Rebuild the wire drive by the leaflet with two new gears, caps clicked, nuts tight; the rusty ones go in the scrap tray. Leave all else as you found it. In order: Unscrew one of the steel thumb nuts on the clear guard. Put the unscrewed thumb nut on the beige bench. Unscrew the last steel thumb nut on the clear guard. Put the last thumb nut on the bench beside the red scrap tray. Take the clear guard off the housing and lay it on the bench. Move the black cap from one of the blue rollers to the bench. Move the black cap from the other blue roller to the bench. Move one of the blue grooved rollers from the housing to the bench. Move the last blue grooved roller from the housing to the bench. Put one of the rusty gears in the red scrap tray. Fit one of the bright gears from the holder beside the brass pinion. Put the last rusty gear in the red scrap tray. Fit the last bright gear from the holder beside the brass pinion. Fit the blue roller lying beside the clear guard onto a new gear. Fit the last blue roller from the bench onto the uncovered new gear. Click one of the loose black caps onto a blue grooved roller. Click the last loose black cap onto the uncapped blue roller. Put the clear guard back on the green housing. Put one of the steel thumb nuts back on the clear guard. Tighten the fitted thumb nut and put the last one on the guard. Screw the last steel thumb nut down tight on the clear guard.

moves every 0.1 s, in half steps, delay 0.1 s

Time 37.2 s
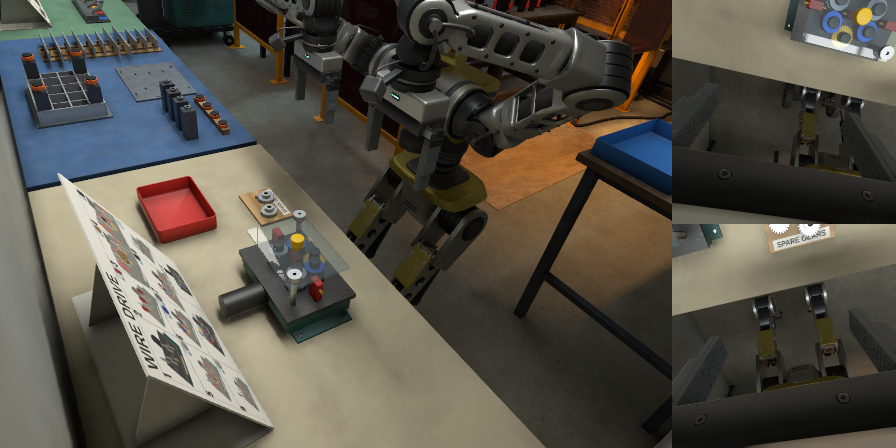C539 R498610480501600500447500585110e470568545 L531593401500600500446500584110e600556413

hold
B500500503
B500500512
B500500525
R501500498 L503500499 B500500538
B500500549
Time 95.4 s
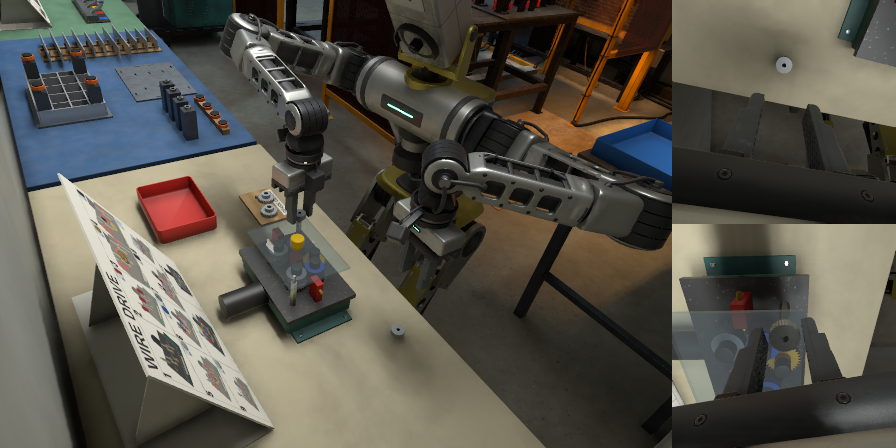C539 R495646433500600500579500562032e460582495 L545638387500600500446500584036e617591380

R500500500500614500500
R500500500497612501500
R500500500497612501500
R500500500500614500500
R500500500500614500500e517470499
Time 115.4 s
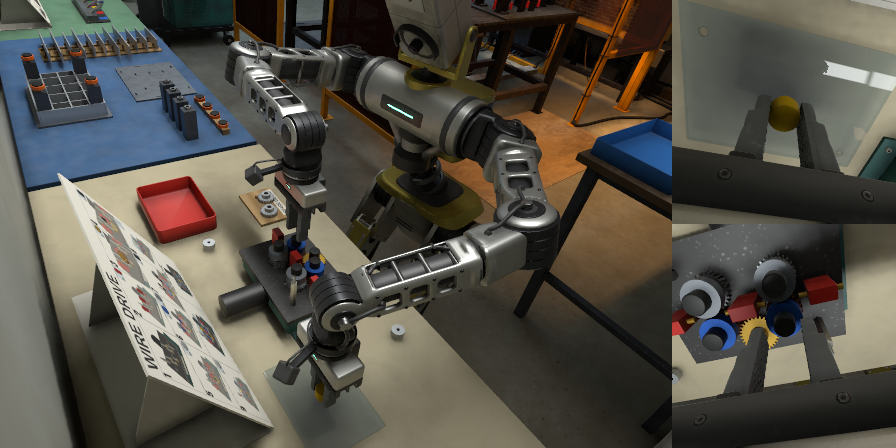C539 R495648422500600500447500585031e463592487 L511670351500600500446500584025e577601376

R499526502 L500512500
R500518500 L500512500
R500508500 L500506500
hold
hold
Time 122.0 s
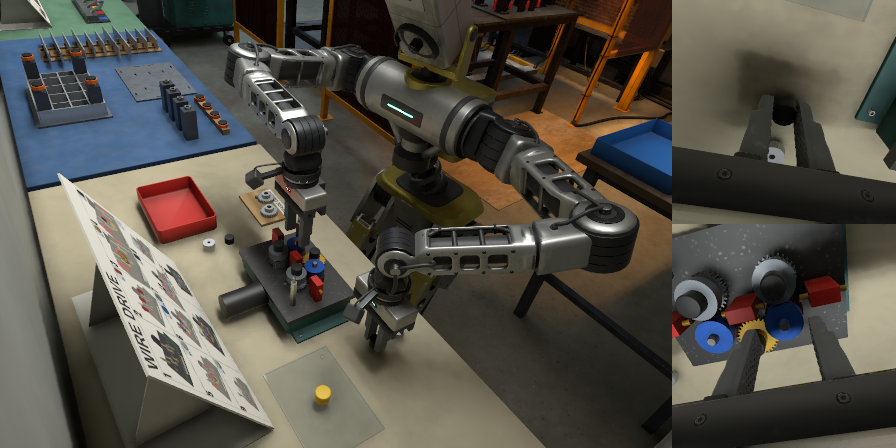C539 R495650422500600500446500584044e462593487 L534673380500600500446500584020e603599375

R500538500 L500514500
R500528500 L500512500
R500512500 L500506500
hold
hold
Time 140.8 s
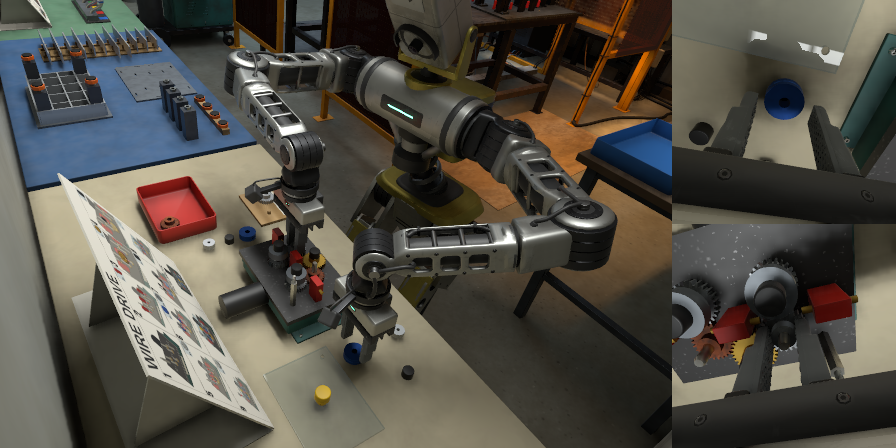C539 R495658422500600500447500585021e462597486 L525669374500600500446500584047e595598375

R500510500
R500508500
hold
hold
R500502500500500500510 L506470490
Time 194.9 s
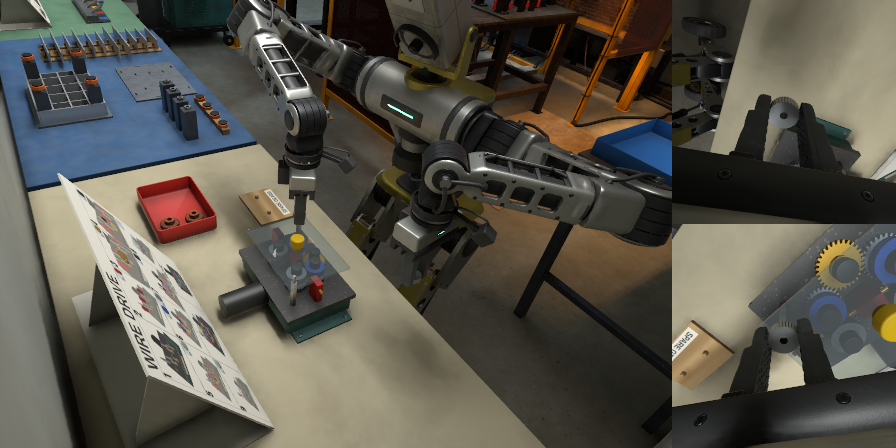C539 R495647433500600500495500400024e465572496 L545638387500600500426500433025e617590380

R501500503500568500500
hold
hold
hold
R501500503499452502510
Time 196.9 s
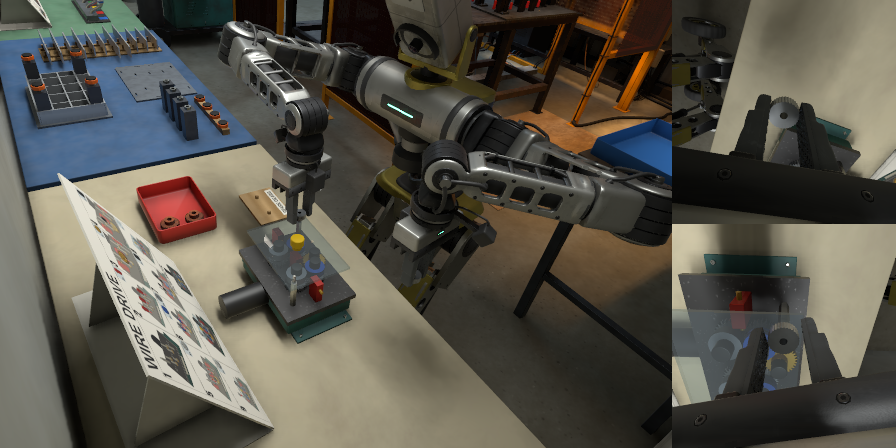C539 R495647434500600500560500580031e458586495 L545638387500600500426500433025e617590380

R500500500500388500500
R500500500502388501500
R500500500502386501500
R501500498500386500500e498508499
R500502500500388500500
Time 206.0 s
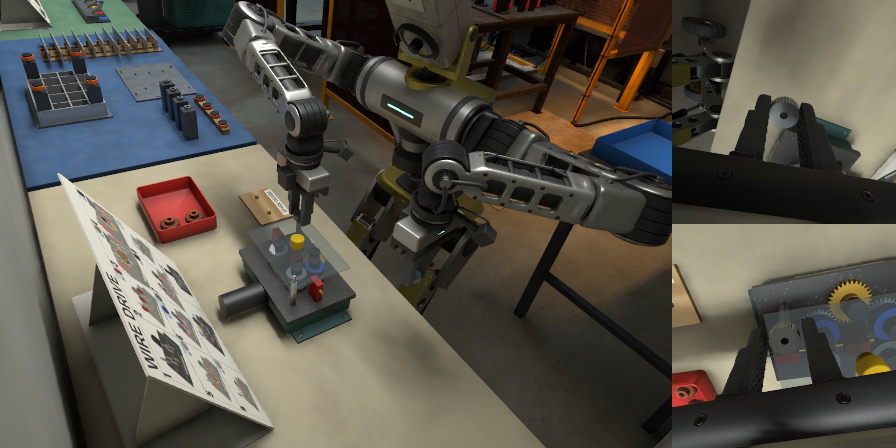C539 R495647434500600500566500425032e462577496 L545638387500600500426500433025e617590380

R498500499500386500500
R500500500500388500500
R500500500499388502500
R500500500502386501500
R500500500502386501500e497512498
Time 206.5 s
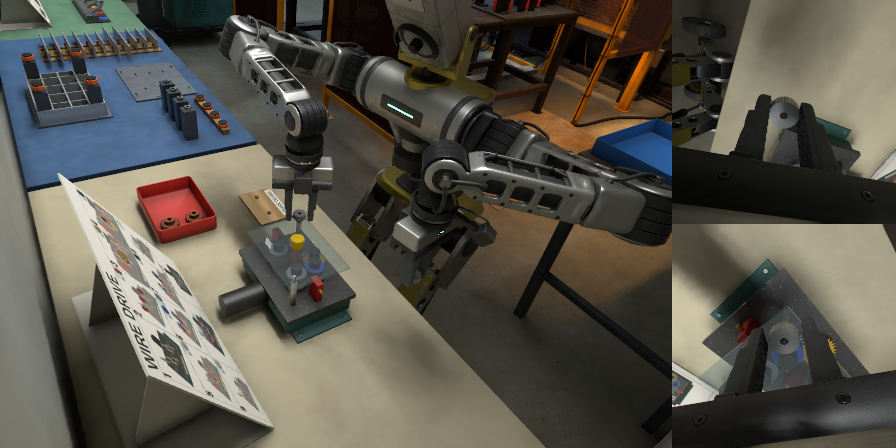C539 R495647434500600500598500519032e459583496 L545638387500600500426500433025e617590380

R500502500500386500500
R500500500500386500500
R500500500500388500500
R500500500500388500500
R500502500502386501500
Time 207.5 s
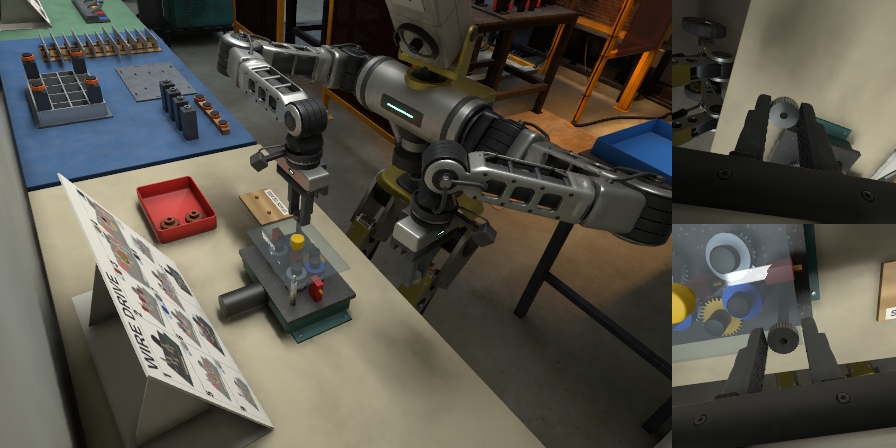C539 R495647434500600500434500575032e457591495 L545638387500600500426500433025e617590380

R499500502500564500500
R500500500500606500500e504482500
R499500502500614500494
R499500502500614500500
R499500502500614500500
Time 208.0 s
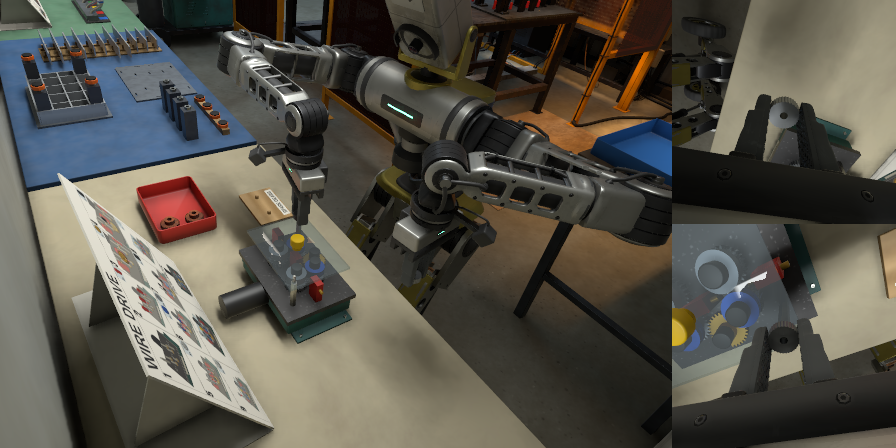C539 R495647434500600500474500596024e457590495 L545638387500600500426500433025e617590380

R499500502500614500500
R499500502500614500500
R499500502498614499500e505476503
R499500502498614499500
R499500502500614500500
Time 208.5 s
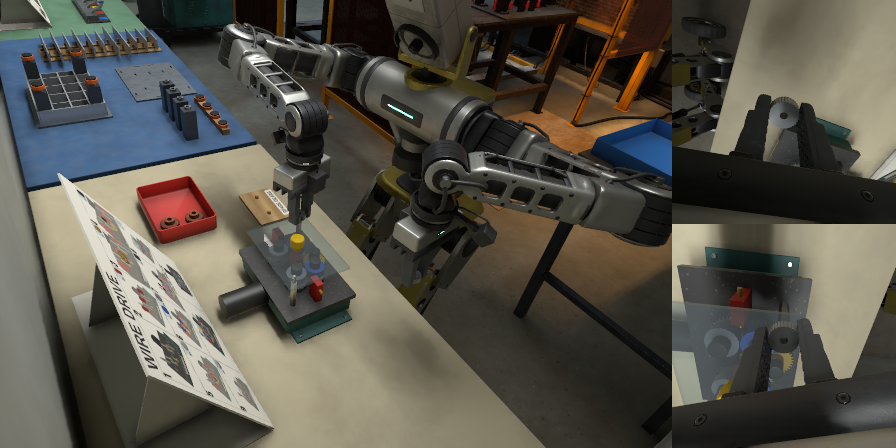C539 R495647433500600500570500571024e458586495 L545638387500600500426500433025e617590380

R499500502500614500500
R501500503500614500500
R501500503500612500500
R501500503500612500500
R501500503500614500500e512474500
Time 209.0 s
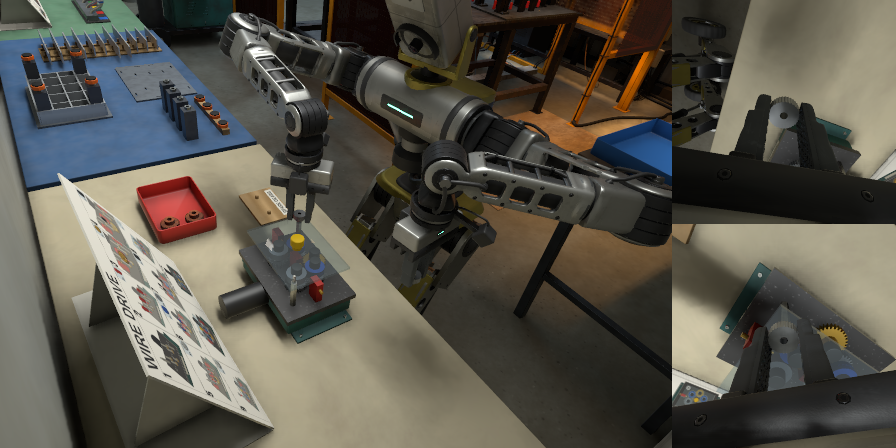C539 R495647433500600499597500475024e460581496 L545638387500600500426500433025e617590380

R501500503501614498500
R501500503501614498500
R501500503500614500500
R501500503500614500500
R501500503498614499500e516470501
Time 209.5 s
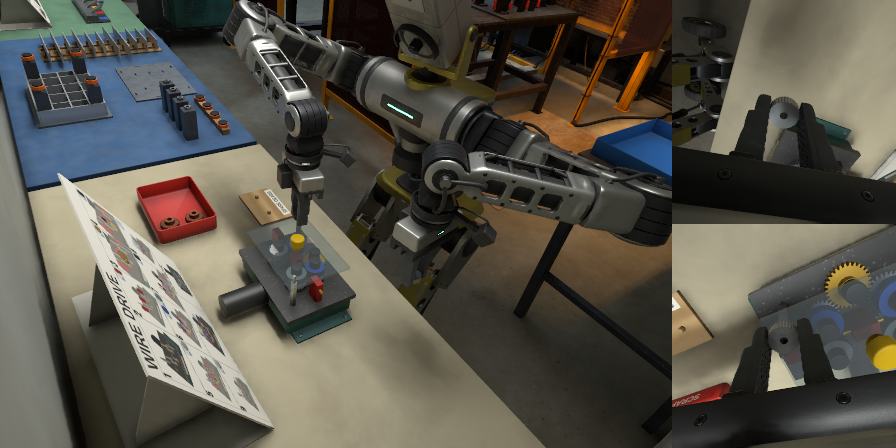C539 R495647433500600500527500404024e463575495 L545638387500600500426500433025e617590380

R501500503498606499500
R501500503500566500500
R502500501500526500500
hold
hold
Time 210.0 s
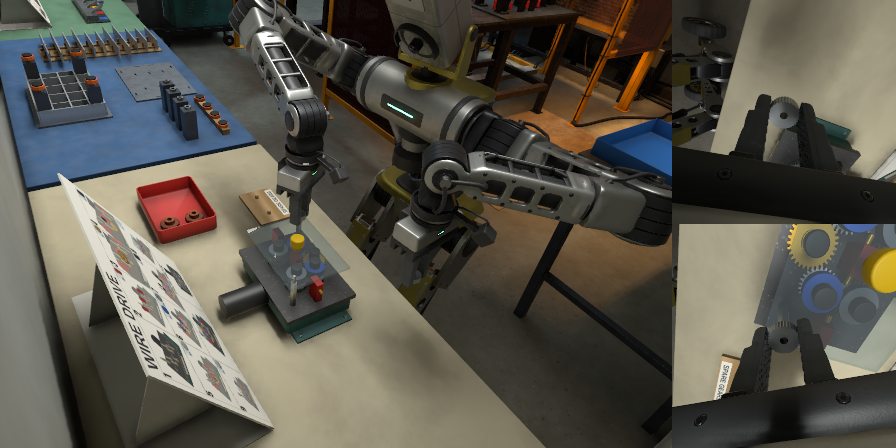C539 R495647433500600500456500410024e466570495 L545638387500600500426500433025e617590380

R501500503500452500510
R502500501500406500507
R502500501500386500500
R498500499500386500500
R498500499502386501500
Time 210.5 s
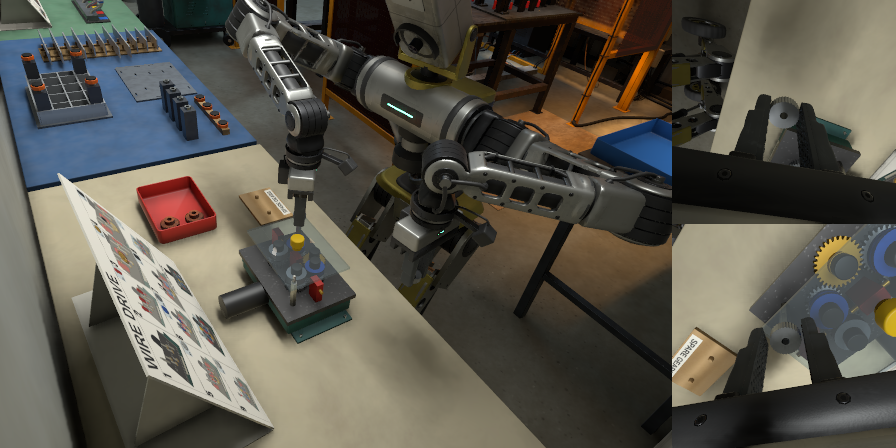C539 R495647434500600500509500400031e463574496 L545638387500600500426500433025e617590380

R500500500502388501500
R500500500500388500500
R500500500500386500500e492518502
R500500500500386500500
R500500500500386500500
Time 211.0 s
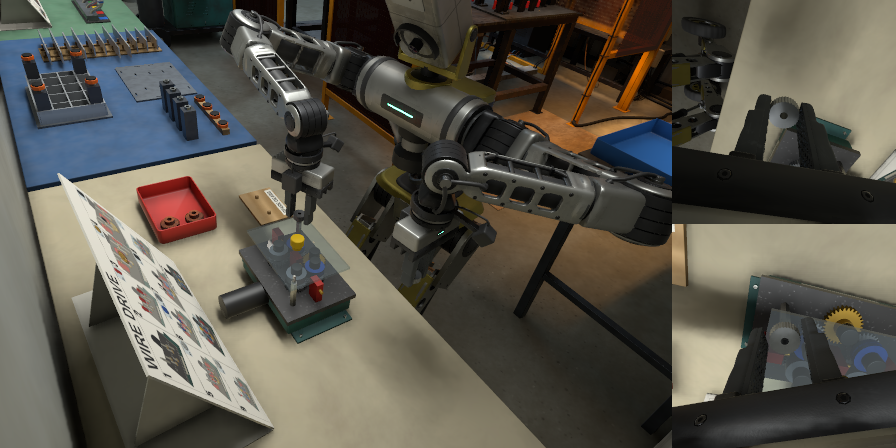C539 R495647434500600500591500458031e460580496 L545638387500600500426500433025e617590380

R500500500500388500500
R500500500500388500500
R500500500500386500500
R500500500501386503500e497512498
R500502500501386503500
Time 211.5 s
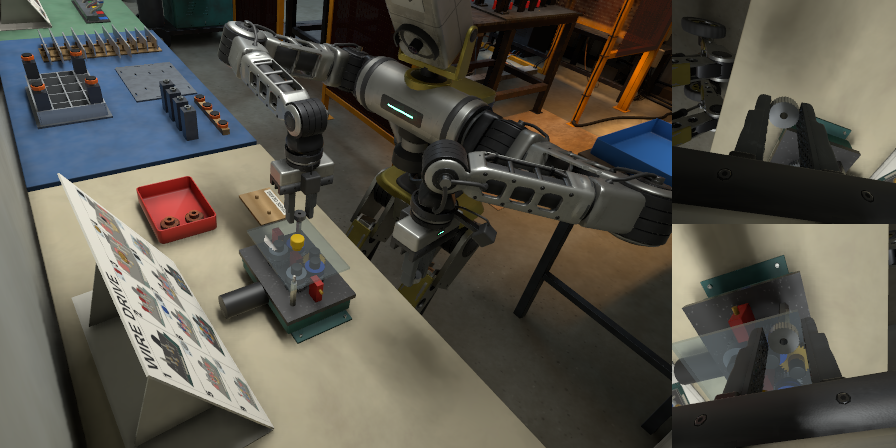C539 R495647434500600500582500558031e458586495 L545638387500600500426500433025e617590380

R500500500500386500500
R500500500501388498500
R500500500502388501500
R500500500502386501500e499508497
R500500500500386500500
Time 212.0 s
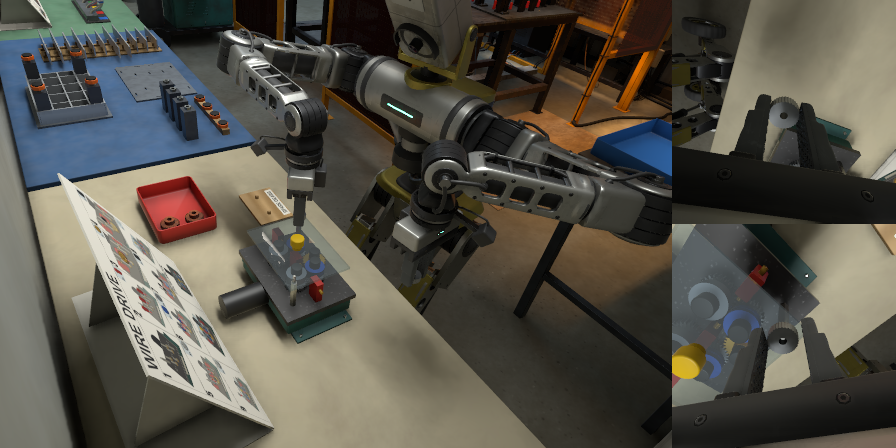C539 R495647434500600500491500600031e457590495 L545638387500600500426500433025e617590380

R500500500500388500500
R500500500500388500500
R500500500502386501500
R500500500502402501468
R500500500500480500500
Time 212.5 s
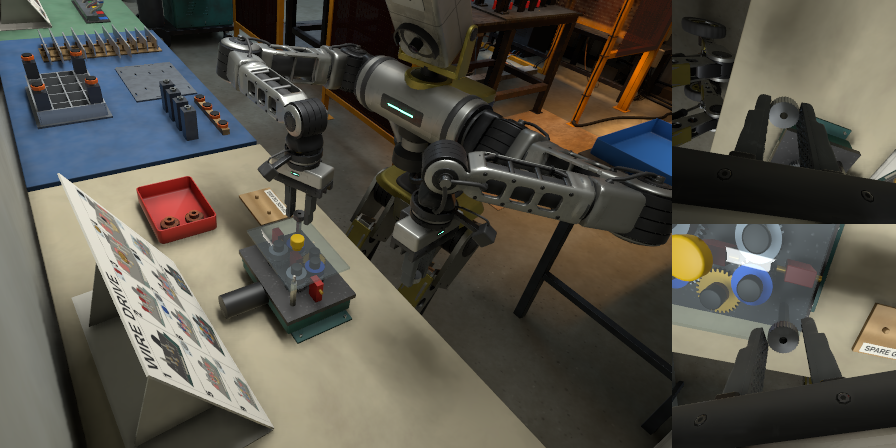C539 R495647434500600500409500542031e457593495 L545638387500600500426500433025e617590380

R500500500500564500500e501488503
R500500500500604500500
R500500500500614500500
R500500500500614500500
R499500502498614499500
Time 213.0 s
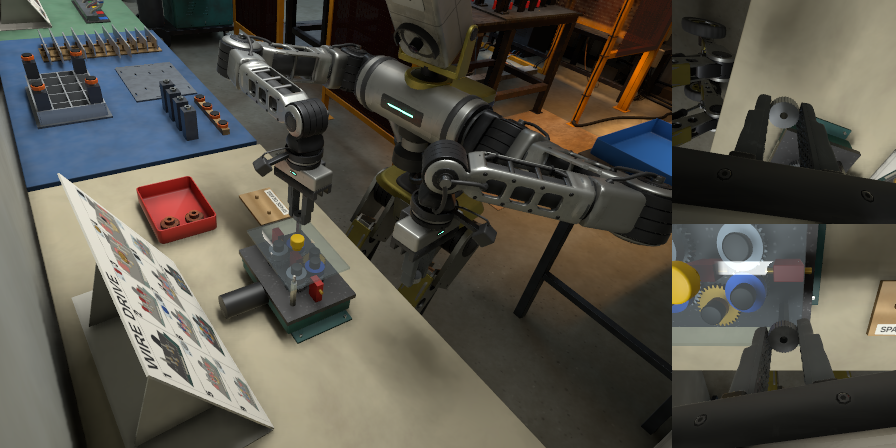C539 R495647434500600500437500577024e457592495 L545638387500600500426500433025e617589380

R499500502498614499500
R499500502500614500500e503482502
R499500502500612500500
R499500502500612500500
R499500502500614500500
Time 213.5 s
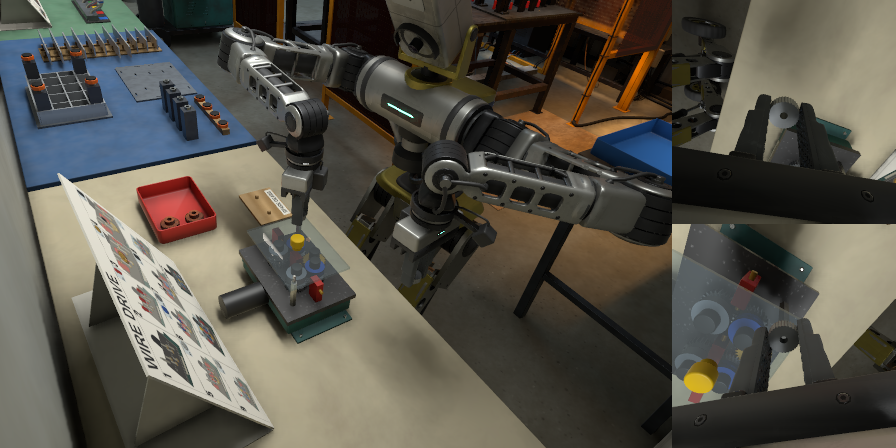C539 R495647433500600500535500594024e458588495 L545638387500600500426500433025e617590380

R499500502500614500500e505478503
R499500502500614500500
R499500502500614500500
R501500503500614500500
R501500503500614500500
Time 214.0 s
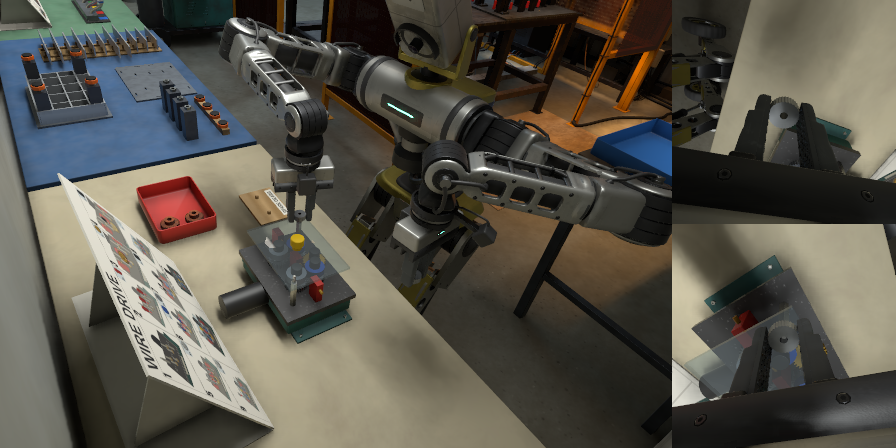C539 R495647433500600500599500516024e459583495 L545638387500600500426500433025e617590380

R501500503500614500500
R499500502500614500500e511474502
R500500500500614500500
R498500499500616500500
R497500501500616500500
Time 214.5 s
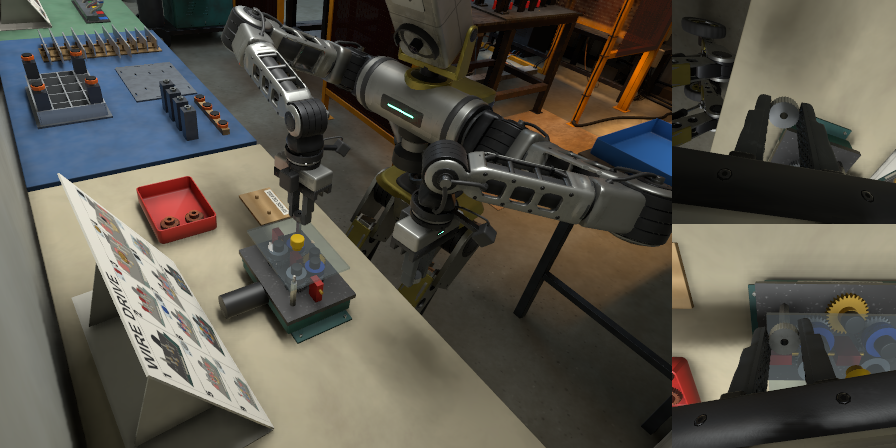C539 R496647434500600500564500423026e461578496 L545638387500600500426500433025e617590380

R499500502500616500500
R499500502500616500500
R499500502500606500500
R501500503500570500500
hold
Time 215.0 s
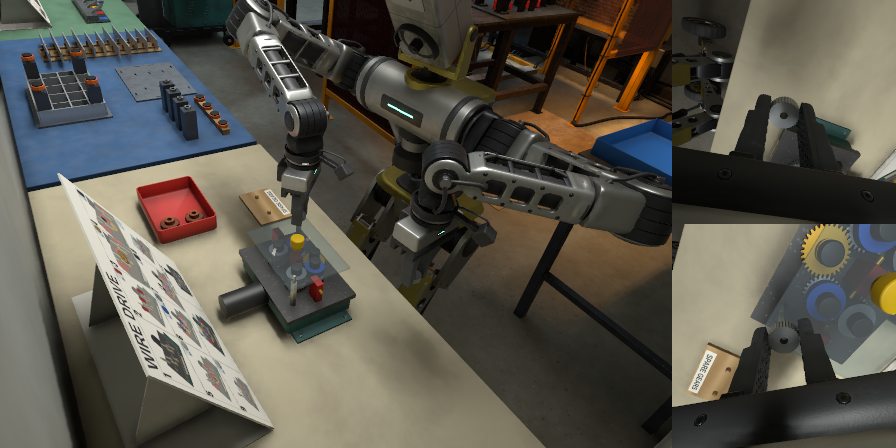C539 R495647433500600500468500405026e464572496 L545638387500600500426500433025e617590380

hold
hold
R501500503500500500512
hold
hold
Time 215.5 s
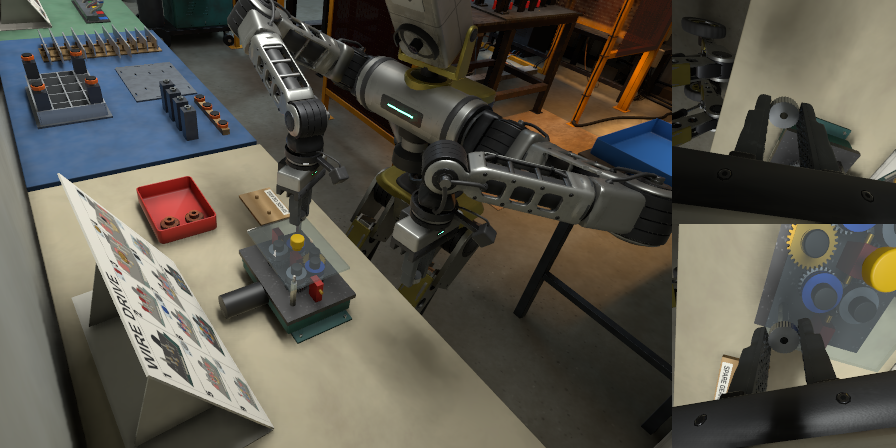C539 R495648434500600500456500410036e465571496 L545638387500600500426500433025e617590380

hold
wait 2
L492498502
L477498502
R500486500e505488503 L453496503e452472493
R498460503 L426494505
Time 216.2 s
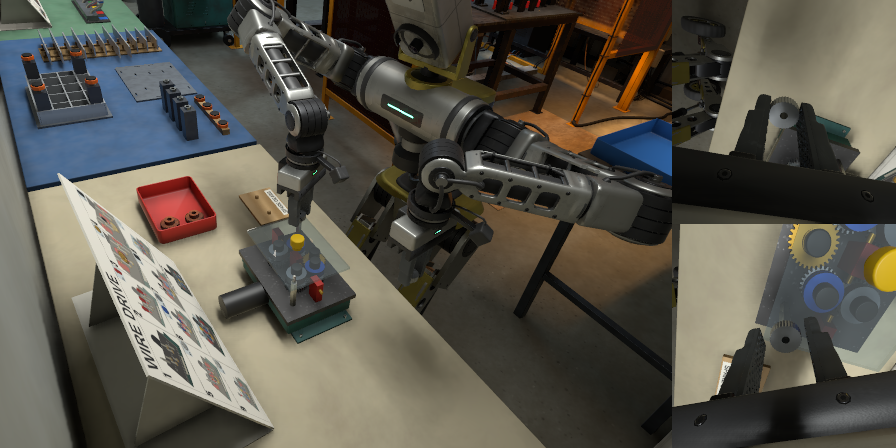C539 R495647434500600500456500410036e465571496 L543638387500600500426500433025e615589380

R489438517 L403492507
R476430537 L392494509
R467434555 L386496511
R460444567 L388500509
R455454574 L392506509e394486520
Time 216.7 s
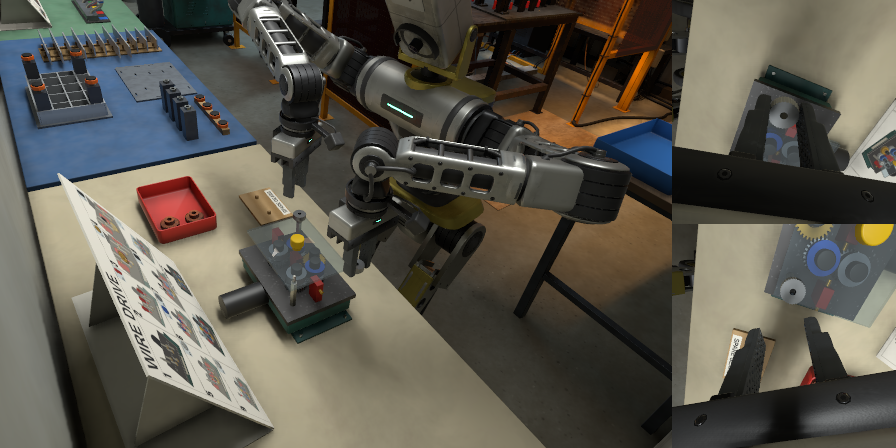C539 R491633441500600499456499410036e463564507 L518636389501600500426501433025e589581379

R453464577 L399512509e402496523
R455478574 L423520505
R461494565 L458530502
R474508545 L485526498
R488520523
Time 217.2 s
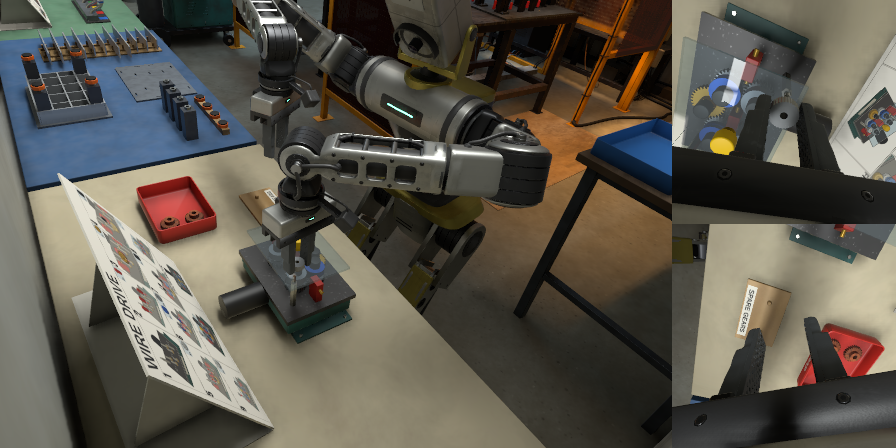C539 R479625460500600499456499410036e458564529 L496641391500600500426500433025e568581383

R496522507
hold
R500504500
hold
R500500500
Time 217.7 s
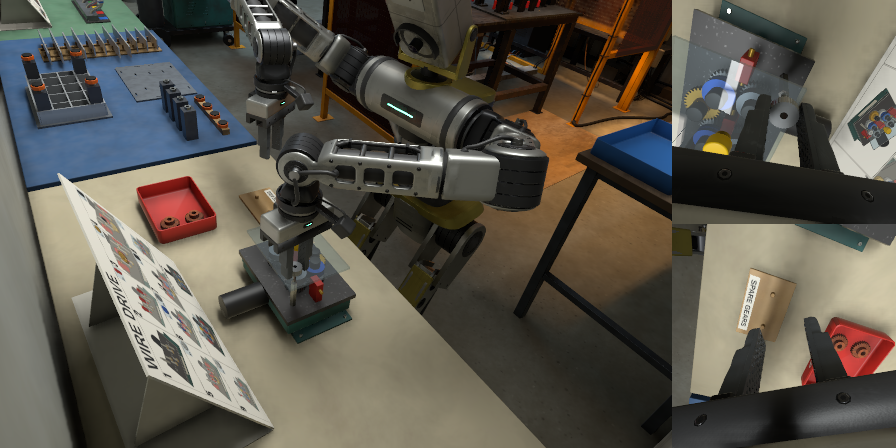C539 R478628463500600499456500410036e456566532 L496642391500600500426500433025e567582383

L500502500
L500506500500498500500
L500510500
L500512500
L503512499
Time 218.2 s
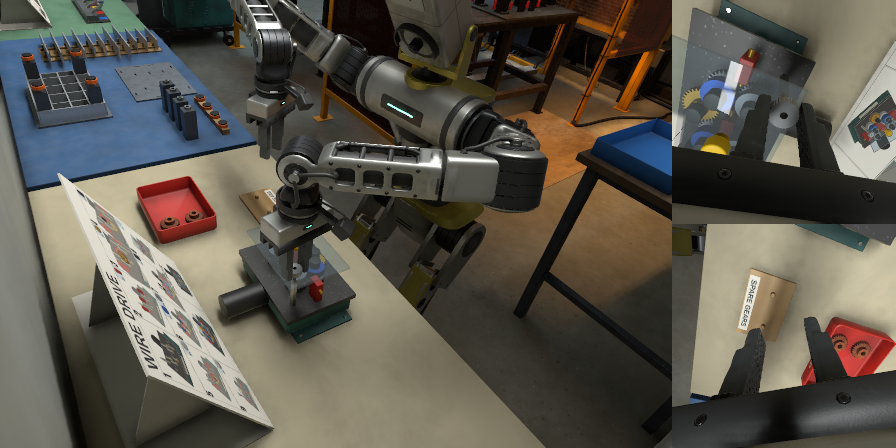C539 R478628463500600500456500410036e456566532 L496644391500600500426500432025e567582383

L503512499
L500510500
L500508500
L502506501
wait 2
L500506500499546497500
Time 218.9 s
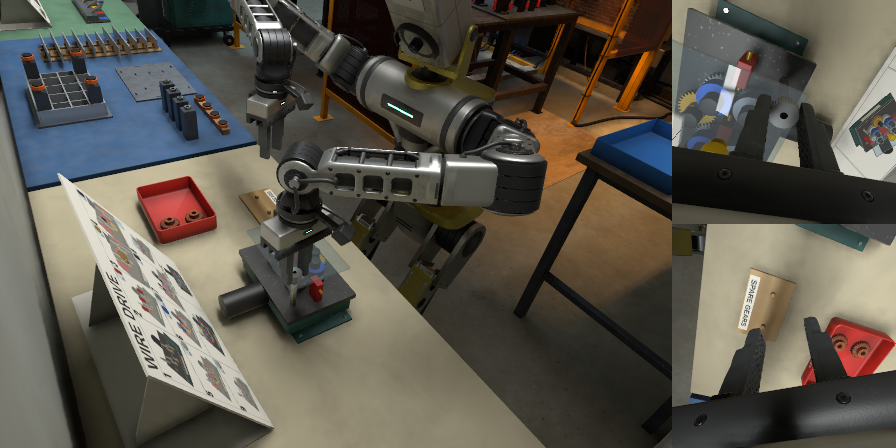C539 R478628463500600499456500410036e456566532 L496646390499600500426500432025e567583382

L500506500499594497500e498510499
L500506500500614500500
L502506501501614498500
L502506501501614498500e500512496
L502506501501614498500
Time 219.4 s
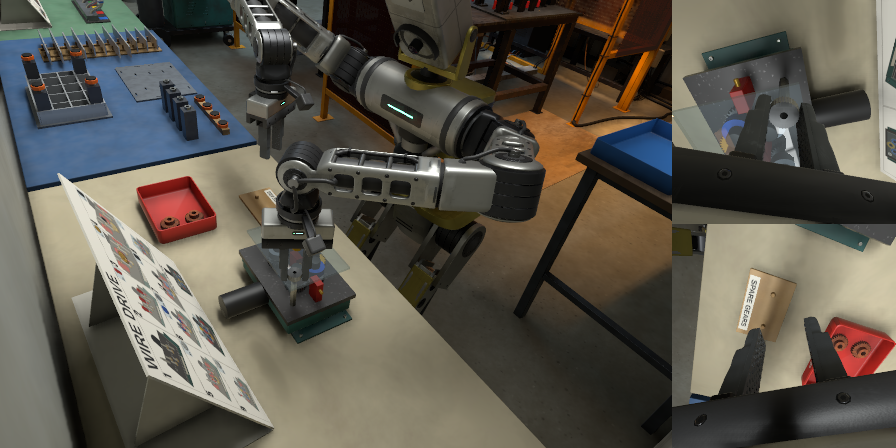C539 R478628463500600500456500410036e456566532 L496646390500600499400500500025e567586382

L502506501501616498500
L502506501501616498500e499512497
L502506501501614498500
L502506501501614498500
L502506501501616498500e498508499
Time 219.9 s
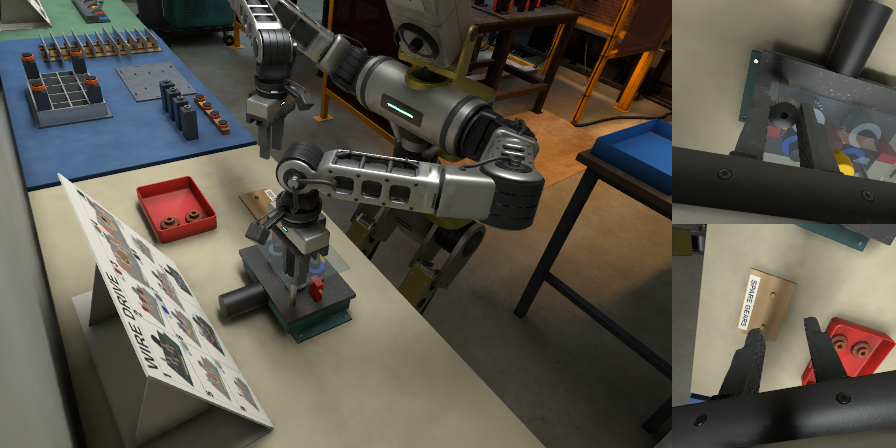C539 R478628463500600500456500410036e456566532 L496646391499600500450500586025e567589381

L503506499501616498500
L503506499499614497500
L503506499499614497500e498508499
L503506499501616498500
L503506499501616498500
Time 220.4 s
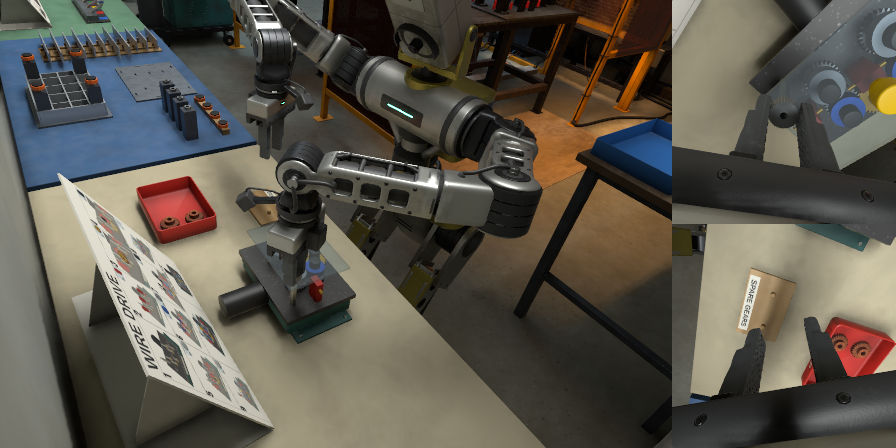C539 R478628463500600500456500410036e456566532 L496646391500600500550500587025e567591380

L501506498500614500500e498508499
L501506498500614500500
L501506498498614499500
L501506498498614499500e498508499
L501506498501616498500
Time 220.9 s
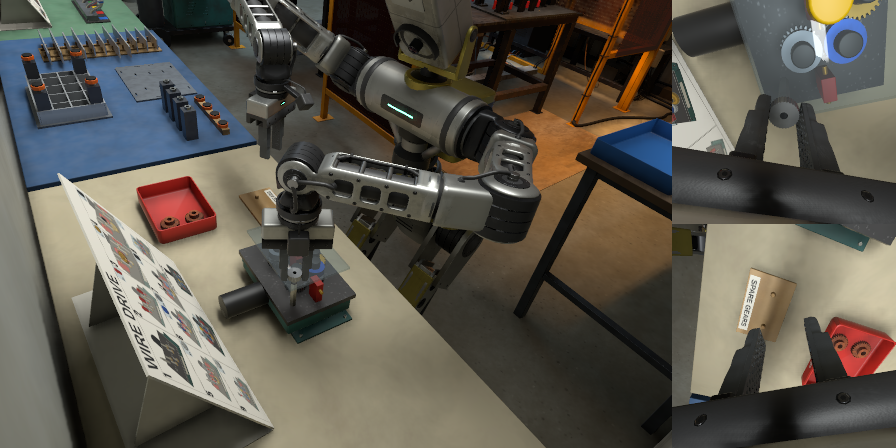C539 R478628463500600499456500410036e456566532 L496646391500600500600500500025e567593380

L501506498501616498500
L501506498500614500500e501506498
L501506498500606500500
L501506498498568499500
L500506500500528500500
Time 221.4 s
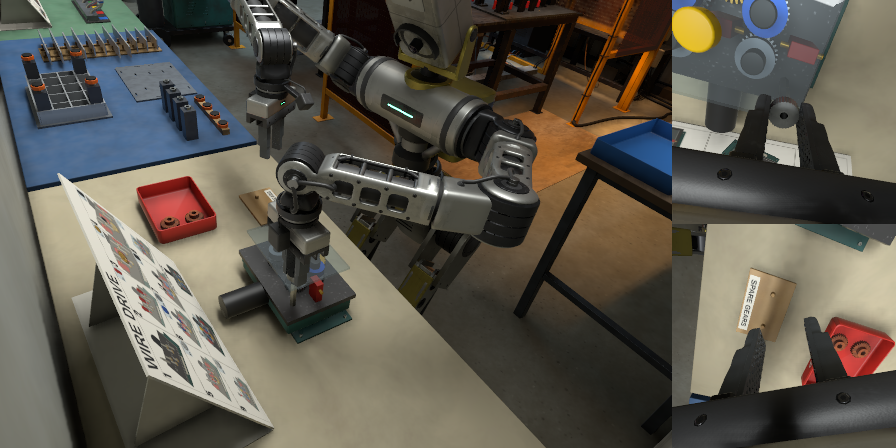C539 R478628463500600499456500410036e456566532 L496646391500600500552500415025e567595380

hold
hold
L500500500
hold
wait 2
L500502500500454500510
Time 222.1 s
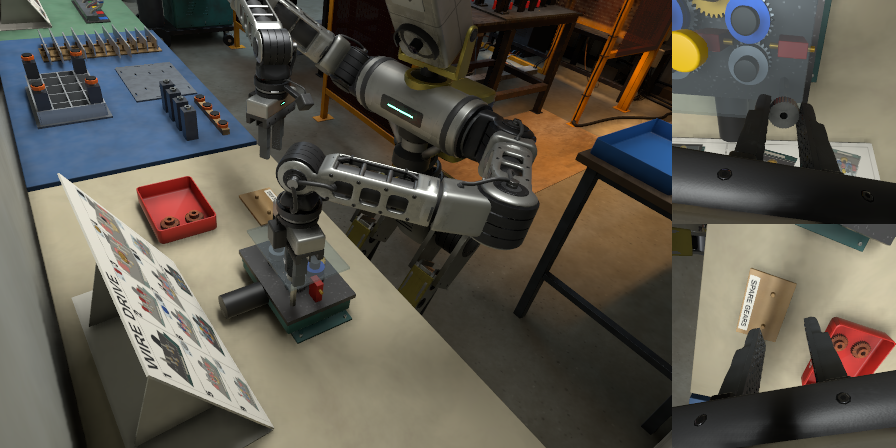C539 R478628463500600500456500410036e456566532 L496646391500600500541500409025e567595379

L500504500500406500507
L500506500500388500500e499492502
L500502500500388500500
L500498500500386500500
L500498500500386500500
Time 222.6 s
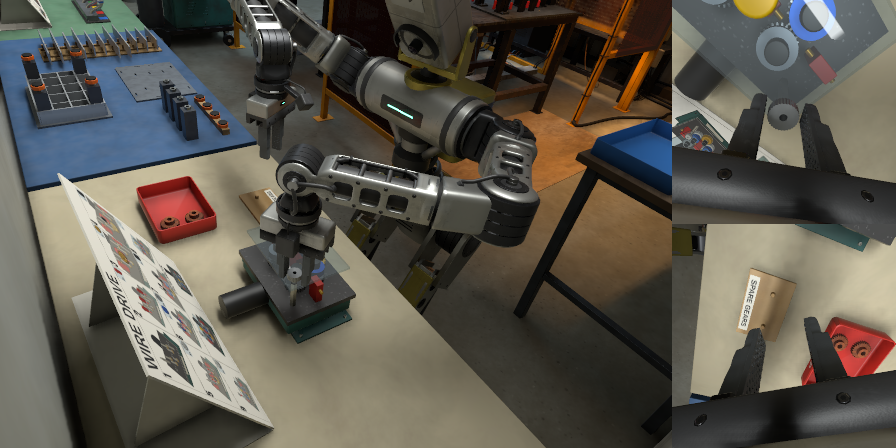C539 R478628463500600500456500410036e456566532 L496647391500600500596500471032e567594380

L500500500500386500500e499490502
L500500500500386500500
L500500500500386500500
L500500500500388500500e499492502
L500500500500388500500
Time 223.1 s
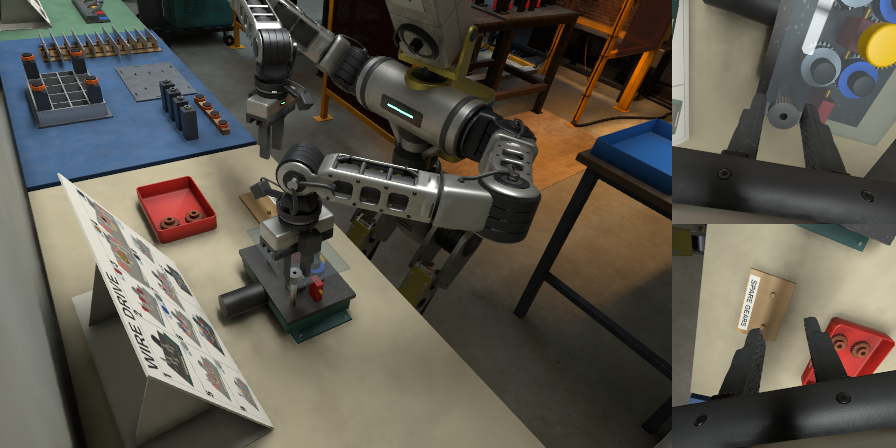C539 R478628463500600500456500410036e456566532 L496646391500600500572500569032e567593380

L500498500500386500500
L500500500500386500500e499492502
L500500500500386500500
L500500500500388500500e501486503
L501500498500388500500
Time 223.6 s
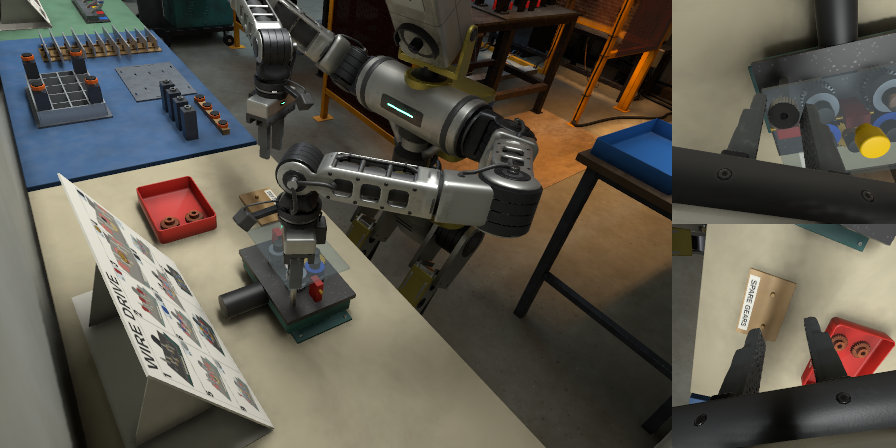C539 R478628463500600500456500410036e456566532 L496646391500600500477500597032e567591380

L500498500500386500500
L500500500500386500500e501490503
L500500500500386500500
L500498500500386500500
L500500500500386500500e500486504
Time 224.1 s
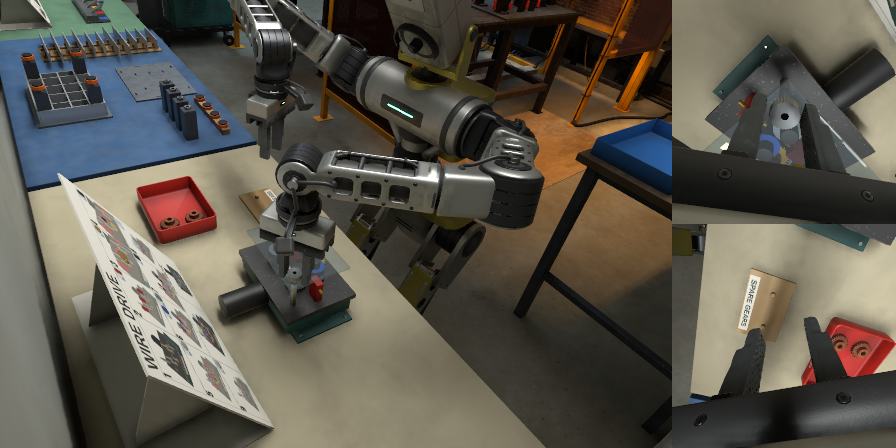C539 R478628463500600500456500410036e456566532 L496646391500600500404500528032e567588381

L500500500500402500488
L500500500500480500500
L502500501500564500500
L502500501500606500500e499508497
L502500501500614500494
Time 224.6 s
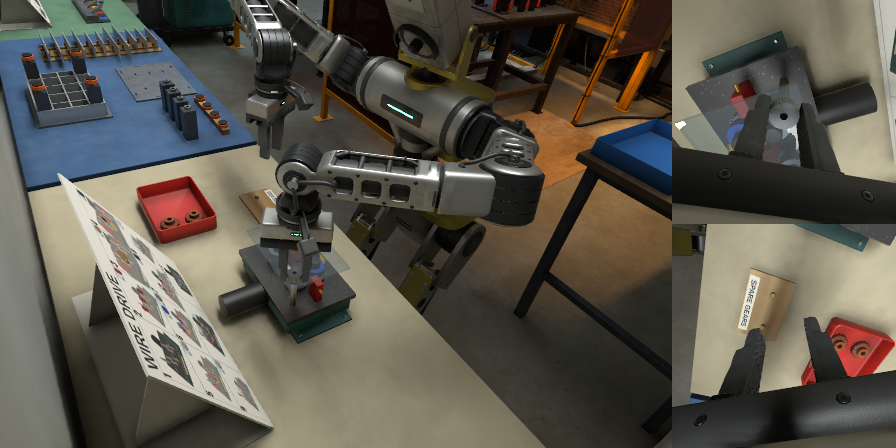C539 R478628463500600500456500410036e456566532 L496646390500600500401500510025e567587381

L502500501500616500500
L502500501501614498500e498508499
L502500501501614498500
L502500501500614500500
L502500501500614500500
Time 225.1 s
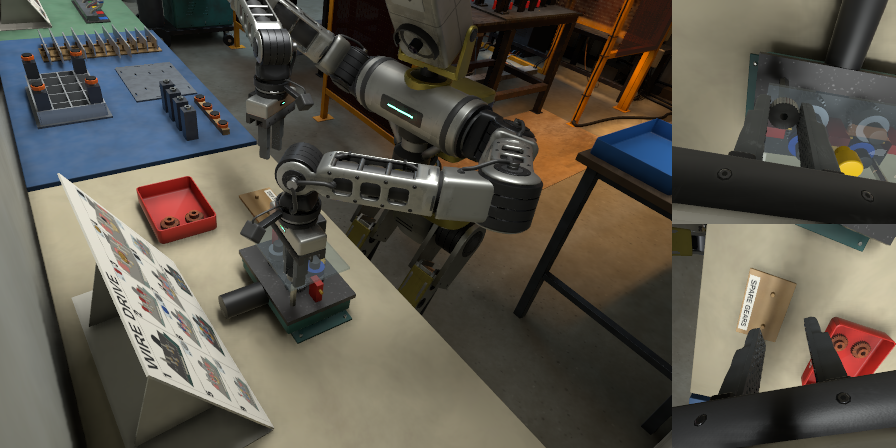C539 R478628463500600500456500410036e456566532 L496646391500600500460500592025e567589381

L503500499501612498500e498506499
L503500499501612498500
L503500499500614500500
L503500499500614500500e498506499
L503500499498614499500
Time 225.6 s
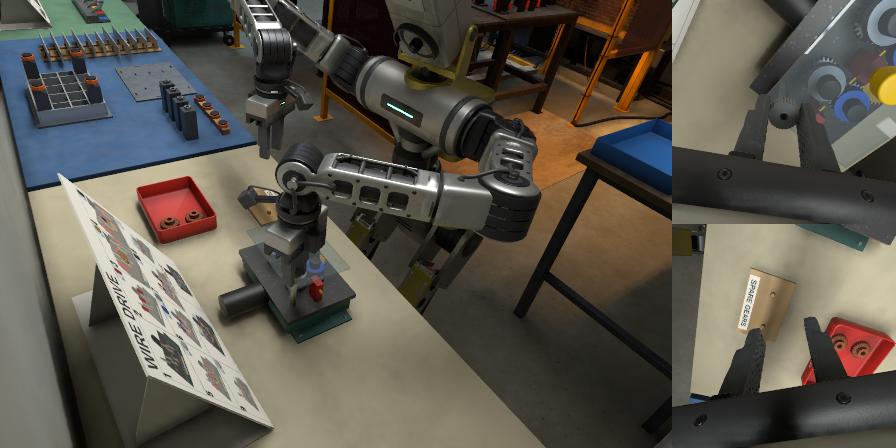C539 R477628463500600500456500410036e456566532 L496646391500600500559500581025e567592380

L501500498498614499500
L501500498501614498500e500504500
L501500498500612500500
L501500498500612500500
L501500498500614500500e498506499
